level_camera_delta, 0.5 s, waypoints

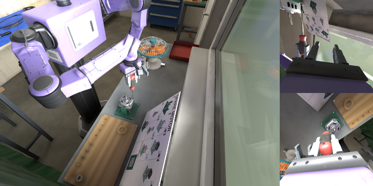R -39 530 530, 0 100 0, -77 0 -63, 33. L 22 581 643, 44 6 -90, 90 1 44, 46. Base. Camera 755, 1 76 65, 100 -1 0

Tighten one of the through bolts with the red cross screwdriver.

R502501500500651500467 L500500500 B500500500
